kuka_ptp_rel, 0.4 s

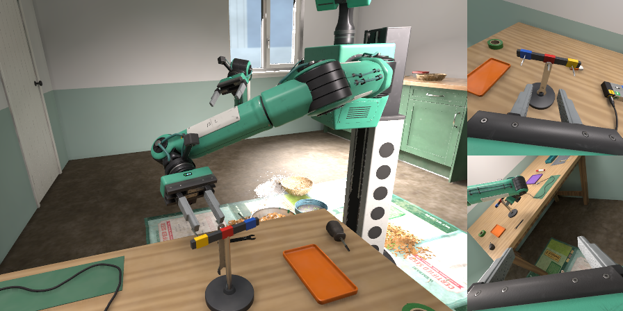R joints 48 23 -36 129 -124 80 31, 511 5 272, 42 75 -50, 75 -60 -27, 110. L joints 93 46 -119 67 55 -111 -48, 620 606 125, -35 84 -42, 92 39 1, 43. Torso joints 586. Camera 629 1113 430, -12 -94 -33, -99 14 -3

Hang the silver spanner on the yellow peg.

R: PTP_REL {A1 0.03, A2 -0.03, A3 -0.03, A4 0.01, A5 -0.04, A6 0.04, A7 0.05}
L: PTP_REL {A1 -0.39, A2 0.55, A3 -0.10, A4 -0.14, A5 -0.38, A6 0.75, A7 -0.04}
L: GRIP(36.2)
